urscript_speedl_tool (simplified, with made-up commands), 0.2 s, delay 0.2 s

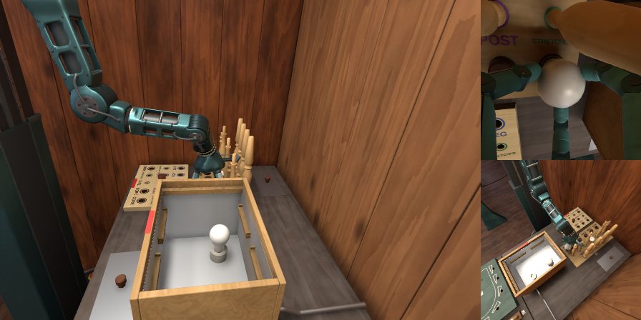R -55 472 679, 13 97 -22, -27 -18 -95, 50, tips 0 -33 152, 27 16 153, -30 18 152. Base. Camera 557, 3 44 90, 100 -8 0

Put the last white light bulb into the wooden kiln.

speedl(in_tool([0.014, 0.014, -0.071, 0.00, 0.00, 0.00]), a=5)
rq_move(199)
set_thumb([0.000, 0.006, -0.003])
set_index([0.000, 0.000, 0.000])
set_middle([0.005, -0.004, -0.002])
set_base([0.000, 0.000, 0.00])
